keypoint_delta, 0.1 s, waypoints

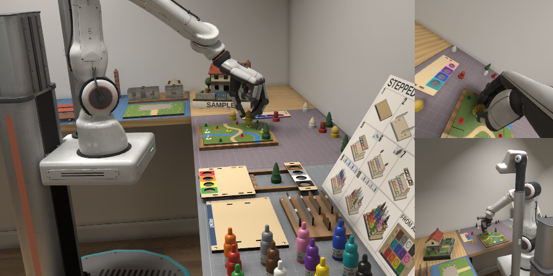R 119 397 1515, 0 100 0, 100 -1 -10, 15, tips 21 47 176, 34 83 178, 9 83 178, -14 61 79, -31 60 73. Base. Camera 464, -2 30 95, 100 5 0

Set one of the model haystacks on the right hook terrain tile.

R500504500515500499486500502t501509498i499495498m500495498r500500500l501499501 B500500500
